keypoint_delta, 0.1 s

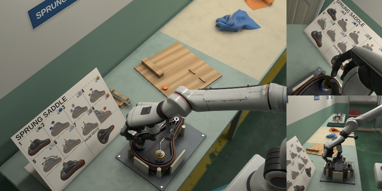R -19 1139 718, -3 100 1, -96 -3 27, 5, tips 18 47 154, 33 84 157, 9 63 106, -14 58 94, -30 56 85. Base. Camera 1256, 0 77 63, 100 1 0

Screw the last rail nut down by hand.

R500500500495499502505500499t493507500i506494500m500500500r500500499l501500499 B500500500
